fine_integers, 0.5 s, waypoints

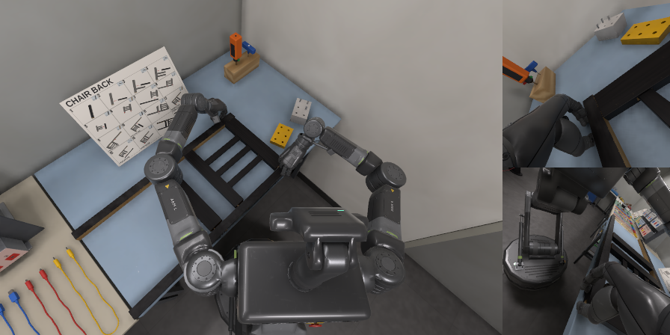R 452 -74 18, -1 -1 -100, -72 70 0, 21, tips 15 29 124, 23 64 125, 10 65 125, -10 40 66, -21 39 60. L 706 233 19, 2 0 -100, -73 68 -1, 20, tips 15 -30 124, 20 -65 125, 7 -64 125, -10 -40 66, -22 -39 60. Base. Camera 35 155 930, 42 -7 -90, -1 -100 7
45243,-7412,1803,12149,-28784,56,2055,1508,2899,12433,2348,6400,12502,1014,6507,12503,-983,4036,6603,-2097,3939,5992,70613,23338,1946,-12444,28632,-92,2010,1542,-2978,12402,2025,-6543,12536,658,-6433,12549,-1002,-4023,6591,-2161,-3895,5959,0,0,0

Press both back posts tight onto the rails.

46395,-6132,1716,11876,-29103,-18,2024,1521,2887,12435,2343,6415,12506,285,6272,12519,-1001,4033,6628,-2068,3941,6008,69414,21446,1603,-11939,29009,-73,1956,1480,-2895,12494,2708,-6333,12507,627,-6472,12480,-1011,-4031,6571,-2126,-3933,5950,-15,7,1
